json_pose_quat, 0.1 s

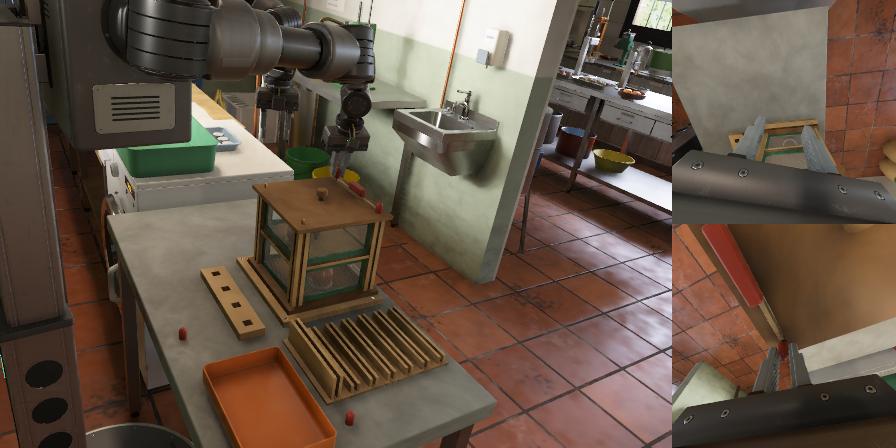R 621 64 263, 6 23 -97, -97 25 0, 15. L 535 254 306, 0 0 -100, 91 -41 0, 50. Base. Camera -183 -975 762, 56 70 -45, 81 -57 12
{"right": {"position": [0.621, 0.064, 0.263], "rotation": [0.098, -0.608, 0.785, 0.073], "gripper": 0.015}, "left": {"position": [0.535, 0.254, 0.306], "rotation": [0.000, 0.839, 0.544, 0.001], "gripper": 0.050}, "base": [0.000, 0.000, 0.000]}

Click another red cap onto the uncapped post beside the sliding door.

{"right": {"position": [0.622, 0.066, 0.260], "rotation": [0.094, -0.608, 0.785, 0.076], "gripper": 0.030}, "left": {"position": [0.535, 0.254, 0.305]}}
